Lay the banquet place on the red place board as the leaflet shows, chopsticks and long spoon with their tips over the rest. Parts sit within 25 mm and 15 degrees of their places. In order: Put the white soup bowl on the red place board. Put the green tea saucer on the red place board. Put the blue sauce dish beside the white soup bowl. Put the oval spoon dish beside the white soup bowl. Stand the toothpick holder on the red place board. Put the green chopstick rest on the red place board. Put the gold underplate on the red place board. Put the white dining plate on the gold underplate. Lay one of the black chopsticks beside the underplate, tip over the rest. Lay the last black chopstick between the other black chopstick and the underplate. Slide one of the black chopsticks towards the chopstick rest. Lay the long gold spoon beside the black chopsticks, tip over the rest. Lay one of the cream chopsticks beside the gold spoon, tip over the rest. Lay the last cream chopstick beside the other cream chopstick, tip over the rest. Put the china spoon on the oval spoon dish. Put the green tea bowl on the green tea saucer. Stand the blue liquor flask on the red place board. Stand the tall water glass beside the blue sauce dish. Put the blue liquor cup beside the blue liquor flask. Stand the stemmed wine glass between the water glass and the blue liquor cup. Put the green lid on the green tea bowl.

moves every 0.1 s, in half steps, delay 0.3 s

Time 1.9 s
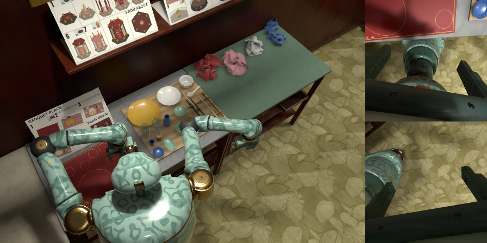C557 R586846429499600500595500530110e517806439 L439833411500600500595500531110e371770388

hold
R500496498
R504484492496498496500
R510462480492496492500e502500500 L500498498
R514438470486494486500e506500500 L500498498
R513416458480494482500e504496502
R507396450476496480500e506492502
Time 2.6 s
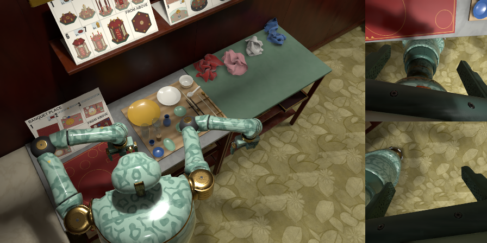C557 R587844428501600498595499531110e516805439 L439833411500600500595500531110e371770388

R497380442474498478500e506492502
R483372436472500476500e506494502
R467370433472506476500e504494502
R451374435476510476500e504496502
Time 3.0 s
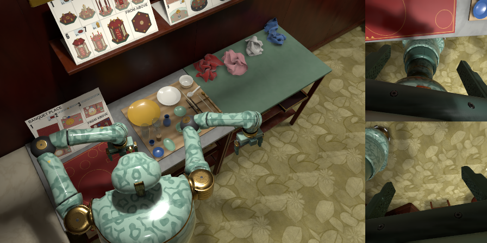C557 R589824419515597484593491535110e517804439 L439833411500600500595500531110e371770388

R437386439478512478500e502496500
R429406445482514480500e500498500
R429426453486514484500e500498500
R435444461490514488500e502496500
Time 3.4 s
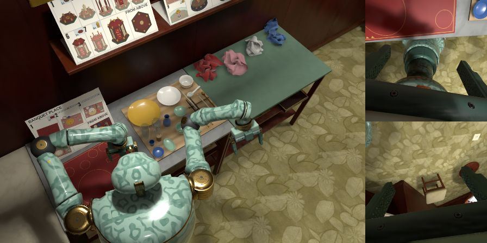C557 R581797405532588465592480534110e518803439 L439833411500600500595500531110e371770388

R448460471494512490500e502498500
R464476479496508494500e502504502
R480488488496504498500e502502500
hold
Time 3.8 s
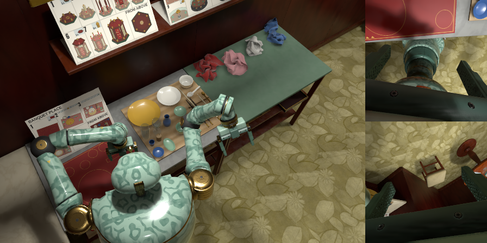C557 R566782396538581455592472527110e518802439 L439833411500600500595500531110e371770388

hold
hold
hold
R500498498
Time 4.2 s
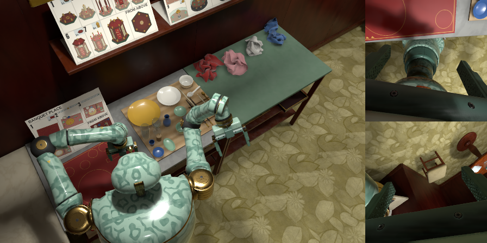C557 R562780395539579452592470525110e518802439 L439833411500600500595500531110e371770388

R494492490498504500500
R484482474496508498500e516494504
R467472457492514500500e530492506
R447464443488522502500e544486505
R423462435486530504500e554480503
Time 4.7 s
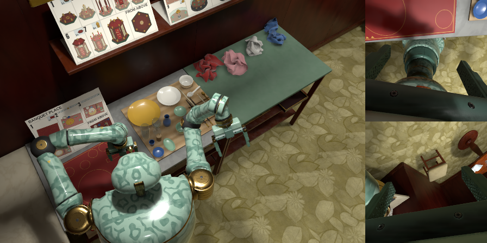C557 R561778393538578451593471524110e518801439 L439833411500600500595500531110e371770388

R397466436488536510500e566476501
R373478446492542516500e574472497
R353494468498548520500e586476493
R344516501506550524500e596474484
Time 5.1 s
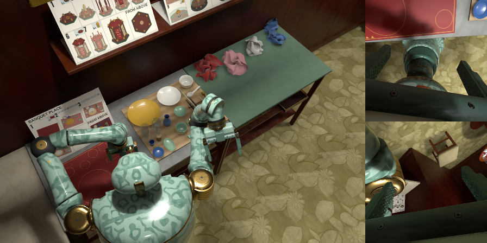C557 R544770379524574437596474506110e530797440 L439833411500600500595500531110e371770388

R347536538516552528500e598474476
R361556576528550528500e598478470
R390570610538546521500e597482464
R424578633544540515500e589482459
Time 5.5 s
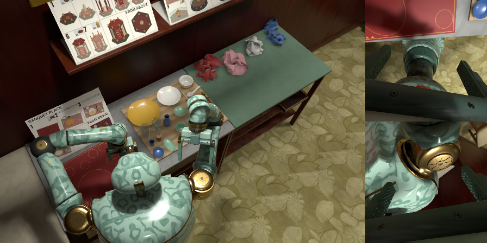C557 R516772377495577436596487476110e544792439 L439833411500600500595500531110e371770388

R458580643548534509500e585486455
R492578640548526503500e575494455
R518570630546520497500e565494455
R532560611540516491500e555494459
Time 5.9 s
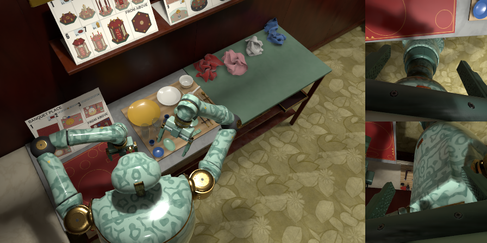C557 R495788402469588465585509448110e563788432 L439833411500600500595500531110e371770388

R537548587532512489500
R533536561524508492500
R523520538516504494500
R512510516
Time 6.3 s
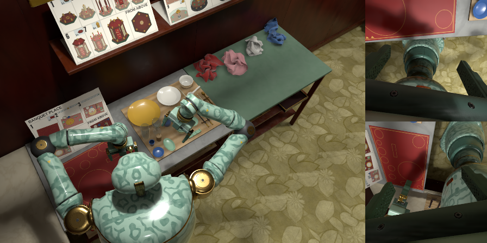C557 R500802427470595496578522442110e577787422 L439833411500600500595500531110e371770388

R504502504
hold
hold
hold
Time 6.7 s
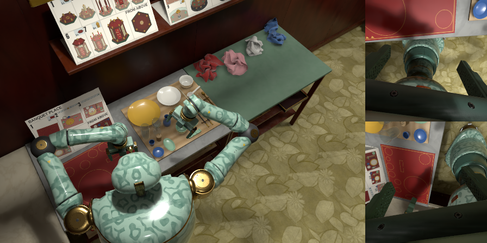C557 R504807434473596505578525442110e581788419 L439833411500600500595500531110e371770388

hold
hold
R500498498
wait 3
R500504498 L500504500
R498514498e502510500 L500514500e504498500
R498526500e500524504 L500526500e504498498
R500536502e500538508 L500536500e504510500
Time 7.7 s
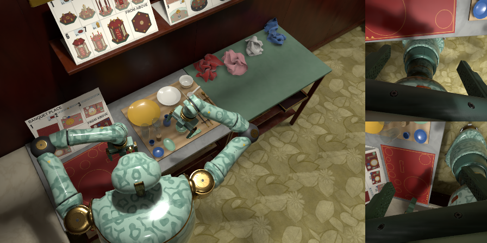C557 R504806434473596505578525442110e581788419 L439833411500600500595500531110e371770388

R500544502e500548508 L500544500e502522504
R500552500e502552508 L500554500e502530508
R500558500e502554506 L498558500e502534510
R500552500498500500500e500550508 L500550500498500500500e500534510
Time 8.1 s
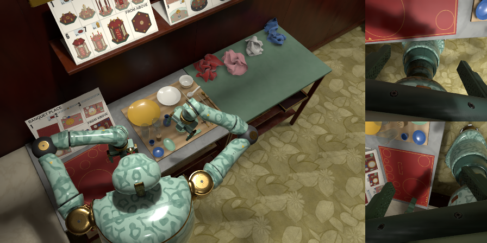C557 R504813434473596505578525442110e581793419 L439840412500600500595500531110e372771388

R500546500e500548510 L500546500e500534510
R500544500e500546510 L500542498e498532510
R500540498e500544510 L500538498e498530508
R500542498e500544510 L500540498e500530510
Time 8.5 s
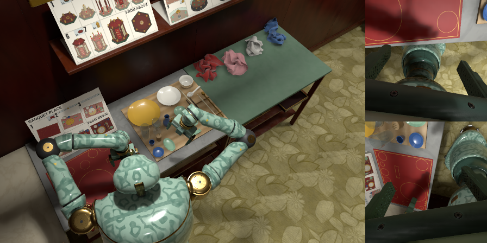C557 R504825435473596505578524442110e582804421 L439852412500600500595500531110e373778390

R500542498e500546510 L500544500e500532510
R500540500e498546512 L500542500e500532510
R500544500e498548512 L500544498e500532510
R500544498e498548512 L500542498e500532510
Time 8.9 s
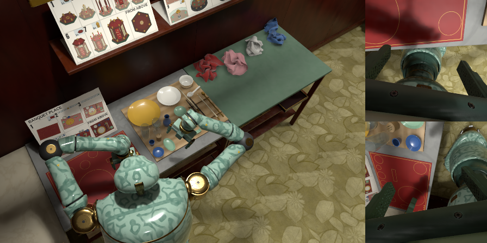C557 R504835435473596505578524442110e582814423 L439862412500600500595500531110e373785392

R500542498e498548512 L500542498e500532510
R502540498e498546512 L502540498e502528510
R502536496e496544514 L502534500e502524508
R500524496502500500500e494536514 L500524498502500500500e502516502
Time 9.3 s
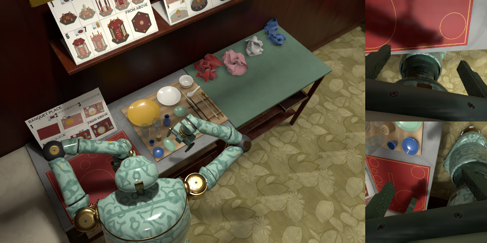C557 R504844435473596505578524442110e582824426 L439871412500600500595500531110e373792395

R500512496e496520510 L500512496e504502498
Le502494496
hold
hold
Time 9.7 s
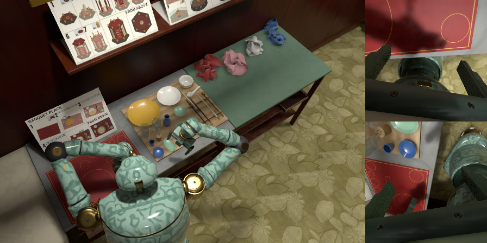C557 R504851434473596506578525442110e581834429 L439878411500600500595500531110e374797396

hold
hold
R520502514500500496500 L484500520502502500500
R545504531498498490500 L467502545506506502500
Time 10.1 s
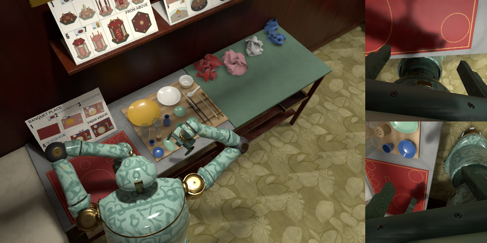C557 R504851434473596506578525442110e581834429 L439878411500600500595500531110e374796396

R565506549498498486500 L451504567508508502500
R579506561498500482500 L441504579508508504500
R585506563498500480500 L435504585510508504500
R587506563498500480500 L433504589510510504500
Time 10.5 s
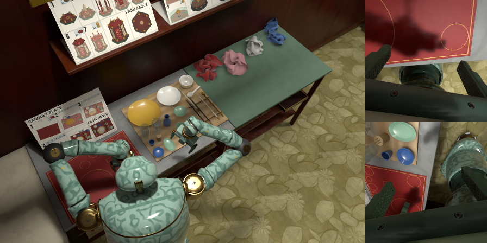C557 R512852440479598504580520443110e585834424 L433878420499600504596500527110e369800395

R583506563498500480500 L433504587510510502500
R579506559498500480500 L433504587512510502500
R563504545498500484500 L435504589512510504500
R542502529500500490500 L435502589512510504500
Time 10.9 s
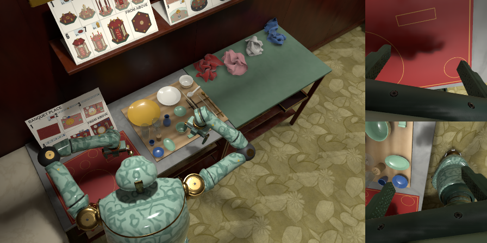C557 R528853452490599501581509443110e588834420 L421879437498600509598500521110e363805395

R522500516500500494500e502488496 L435502587512510502500e490520504
L435502587512508502500e492538510
R500498500502500498500 L437502585512508502500e496544516
L441506581510508502500e500542516
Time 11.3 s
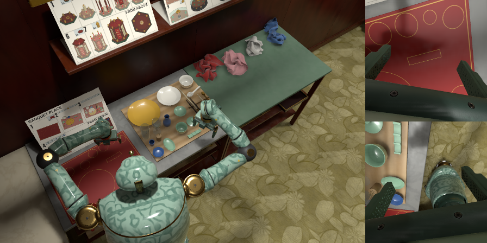C557 R540854461499600499582500443110e589832418 L405880459498598518599500513110e359814395

L455500565510508502500e506524514
L471500542e506518510
L486496522e506508508
L496498508
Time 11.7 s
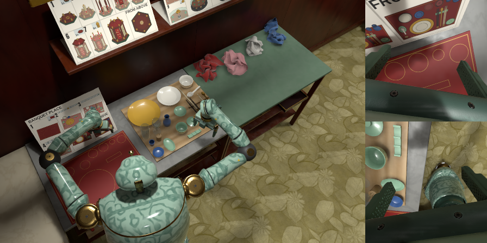C557 R540854461500600500582500443110e589832418 L394881474499597523600500507110e358821398

R500500498
L500498498502502500500
hold
hold
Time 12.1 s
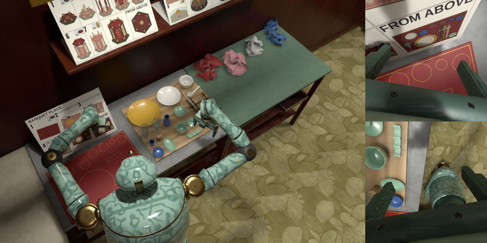C557 R540854461500600500582500443110e589832418 L391881478499597525600500506110e360823400

hold
hold
L502498500
L502498498
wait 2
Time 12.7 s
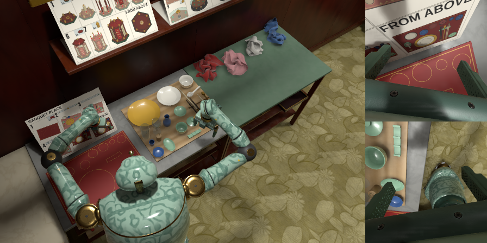C557 R540854461500600500582500443110e589832418 L391881478499597526600500505110e359823399

L500498500
hold
B501499500
B502495499
B504489497
B507483496
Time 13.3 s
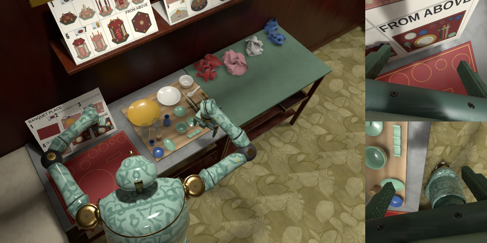C557 R540854461500600500582500443110e589832418 L391880478499597526600500505110e359823400

B509477494
B511472493
B513466492
B515462491
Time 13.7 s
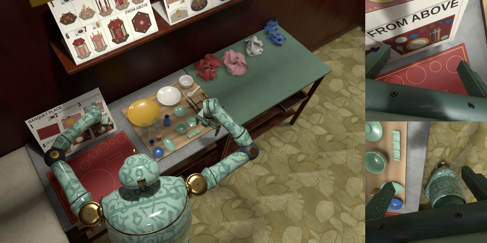C557 R545854463500600500582500442110e593832420 L396880482499597526600500504110e363823403

B517457490
B518453489
B519450488
B520448487
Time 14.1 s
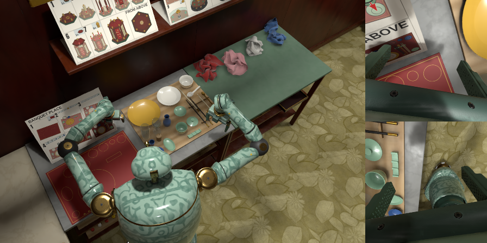C557 R562854472500600500580500440110e612832429 L414880495500597526600500502110e382823420

B521445487
B522443487
B523443486
B523442486
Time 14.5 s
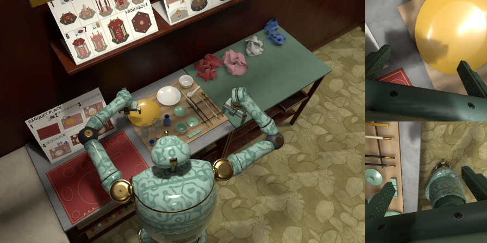C557 R583854482500600500578500437110e629832436 L436880509501597526600500498110e398823433

B522442486
B522443487
B521445487
B520447487
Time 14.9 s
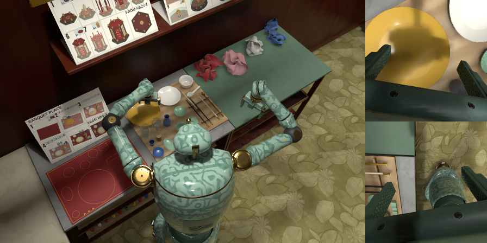C557 R610854494500600500575500434110e654832446 L464880528502597526600500494110e424823453

B520450488
B519453489
B517456490
B515461491
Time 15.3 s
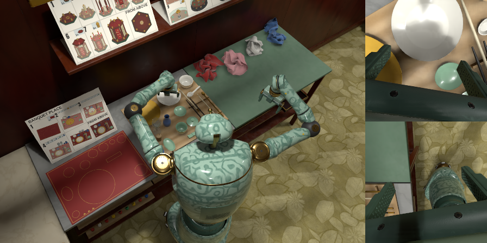C557 R640854505500600500572500431110e684832457 L496880545503597526599500490110e455823474

B513466492
B511472493
B509477494
B507482495
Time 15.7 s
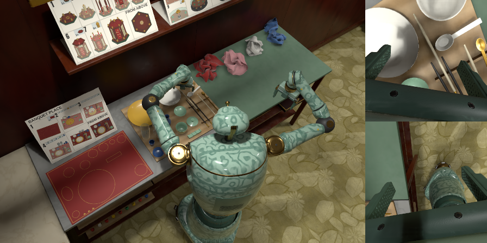C557 R659854512500600500570500429110e699832461 L515880556503597525599500487110e470823484

B505488497
hold
hold
hold
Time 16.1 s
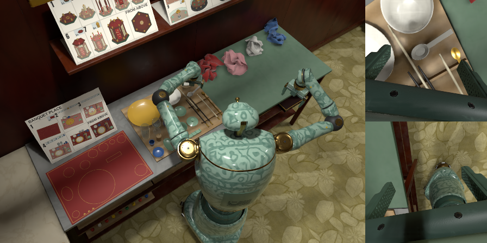C557 R671854516500600500569500428110e710832464 L528880562504597525599500485110e481823491

hold
hold
hold
hold
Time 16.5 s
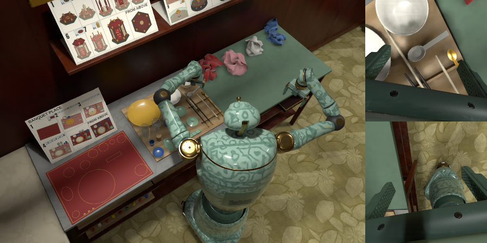C557 R672854516500600500569500428110e711832464 L529880563504597526599500485110e482823492

hold
hold
L488498520502502500500
L475496544504504500500
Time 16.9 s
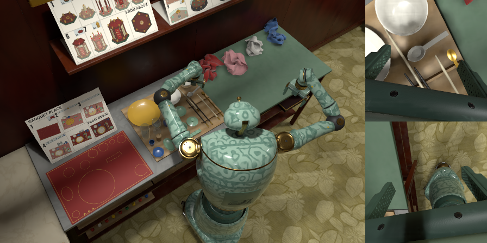C557 R672854516500600500569500428110e711832464 L529880563504597526599500485110e482823492

L465496565506506498500
L457496579510506498500
L457504579510506500500
L463518567508506500500
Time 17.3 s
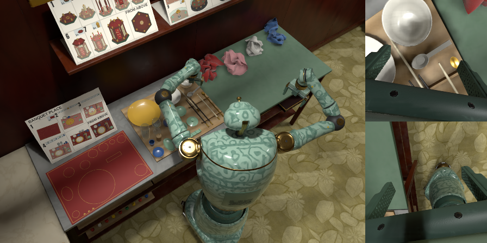C557 R672854516500600500569500428110e711832464 L526880569505596527599500483110e484825493

L475528546506504500500
L486532526506502500500
L494520510
hold
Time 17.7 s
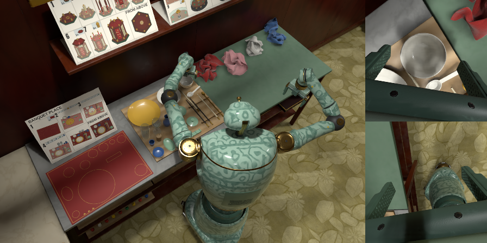C557 R672854516500600500569500428110e711832464 L517883586508595532598499478110e493833498

hold
L500498500
hold
hold
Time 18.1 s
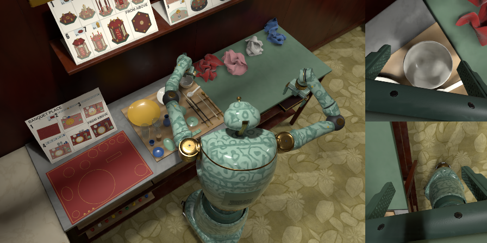C557 R672854516500600500569500428110e711832464 L516886587508594533598500478110e494835499

L504510494
L508522488
L508528488
L506526492
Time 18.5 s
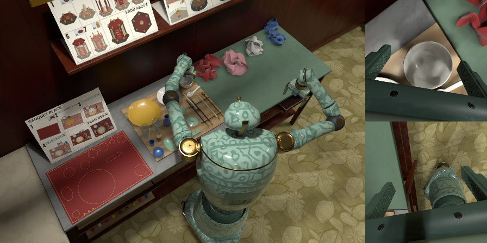C557 R672854516500600500569500428110e711832464 L517886587508594534598500478110e494835499

L502526496
L502526498
L500524498500500502500
L500518498
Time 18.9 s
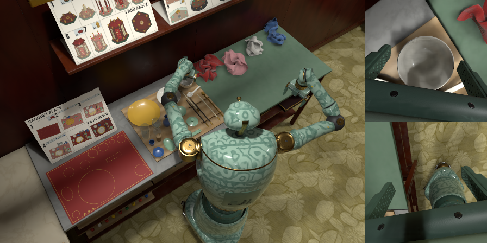C557 R672854516500600500569500428110e711832464 L518892585508594533598500478110e491837498

L500510500
hold
hold
L500498498500500500470
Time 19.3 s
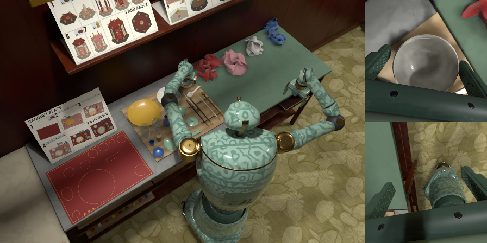C557 R672854516500600500569500428110e711832464 L518897585507594533598501478110e492840498

Le500492500
L500500498
hold
hold
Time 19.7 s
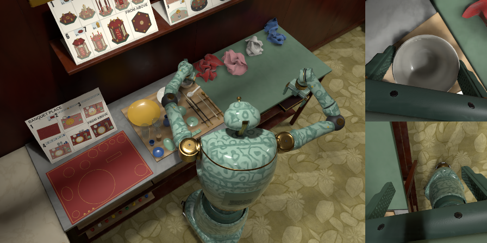C557 R672854516500600500569500428110e711832464 L518897585507594533598501478093e492840498

hold
L498474496
L492446492
L474422482
L459416469
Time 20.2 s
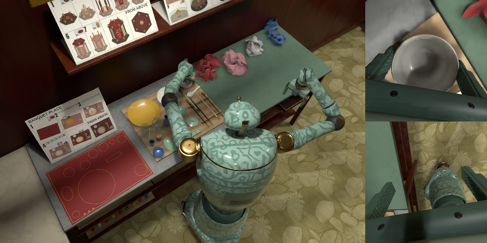C557 R672854516500600500569500428110e711832464 L518896585507594533598501478093e491838498

L441424455
L429438445
L421454439498502498500e423472443
L417464435
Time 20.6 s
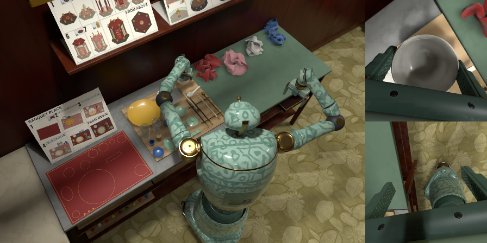C557 R672854516500600500569500428110e711832464 L511881580507594534598501478093e485832495

L417474433
L417478435
L417482435
L421484439
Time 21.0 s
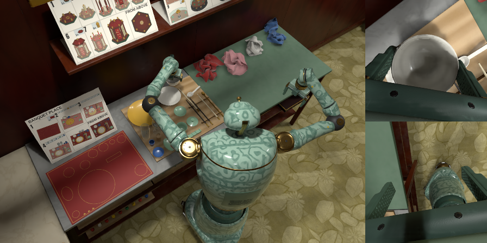C557 R672854516500600500569500428110e711832464 L494872567508594534597500477093e468826483

L437488451
L457490467
L478494482
hold
